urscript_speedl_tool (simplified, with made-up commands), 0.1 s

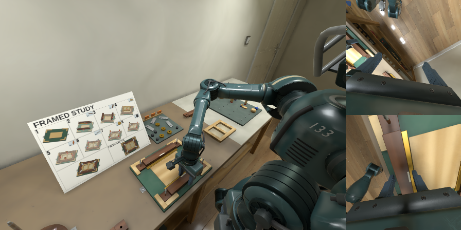R 94 597 391, 0 100 1, -67 -1 74, 46. L 131 375 92, 0 100 0, -11 0 -99, 110. Base. Camera 1432, 4 57 82, 100 -6 0

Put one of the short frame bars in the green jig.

right: speedl(in_tool([-0.065, 0.049, -0.078, 0.00, 0.00, 0.00]), a=5)
right: rq_move(148)
left: speedl(in_tool([0.000, 0.000, 0.000, 0.00, 0.00, 0.00]), a=5)
left: rq_move(0)
set_base([0.000, 0.000, 0.00])
